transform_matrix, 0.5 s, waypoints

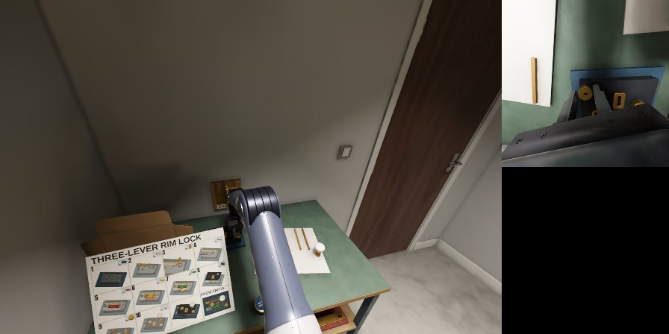R 663 -17 62, 0 1 -100, -20 98 1, 31. Base. Camera 29 125 776, 84 -27 -47, -31 -95 0
matrix: -0.981 -0.196 -0.003 0.663 -0.196 0.981 0.008 -0.017 0.002 0.008 -1.000 0.062; gripper: 0.031
base: 0.000 0.000 0.000

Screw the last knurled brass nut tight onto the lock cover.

matrix: -0.260 -0.966 0.003 0.663 -0.966 0.260 0.002 -0.016 -0.002 -0.002 -1.000 0.062
